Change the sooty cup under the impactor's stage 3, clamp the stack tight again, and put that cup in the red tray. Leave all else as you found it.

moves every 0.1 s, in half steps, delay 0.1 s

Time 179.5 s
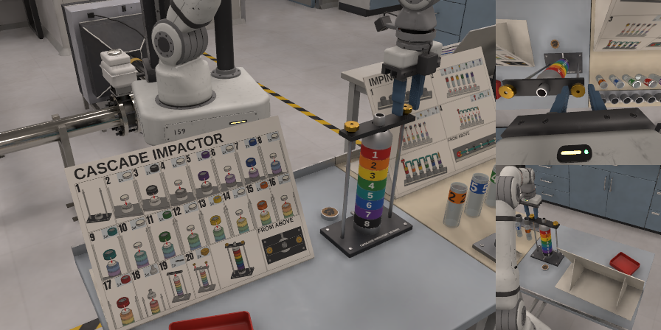C531 R574606473500600500579500561037e505511524

hold
R500500500500500500500
R500500502500500500463
hold
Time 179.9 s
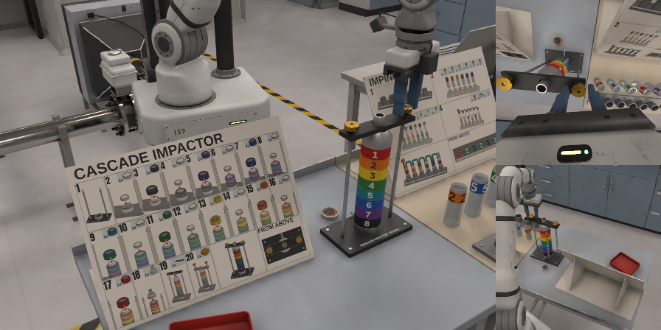C531 R574605473500600500576500565037e505511524

R500500500
hold
hold
hold
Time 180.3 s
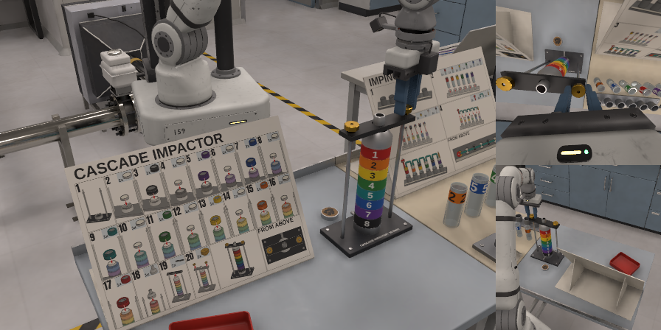C531 R574606473500600500576500565027e505511524

R500500500500508500500
R500500500500550500500
R500500500500596500500
R500500500500618500500
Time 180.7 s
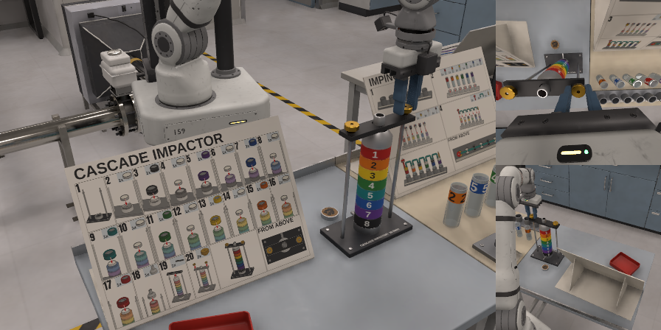C531 R574606473500600500589500546026e505511524

R500500500500624498500
R500500500500624498500
R500502500502624498500
R500502500502624498500
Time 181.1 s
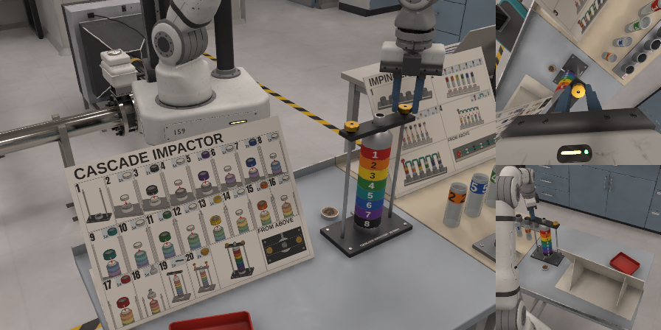C531 R574606473500600500596500471026e505511524

R500502500500626498500
R500502500500626500500
R500502500500624500500
R502502500502624500500
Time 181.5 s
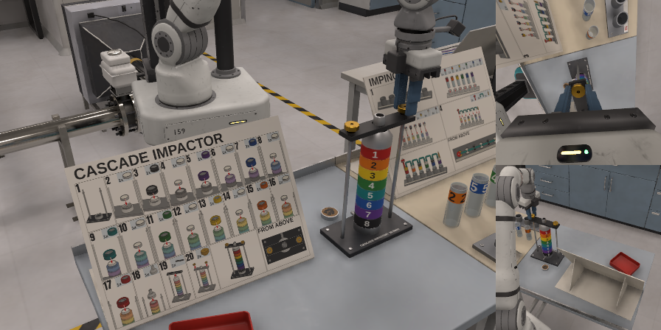C531 R574606473500600500525500403026e504511524

R502502500502624498500
R502500500502624498500
R500500500500624498500
R500500498502624498500
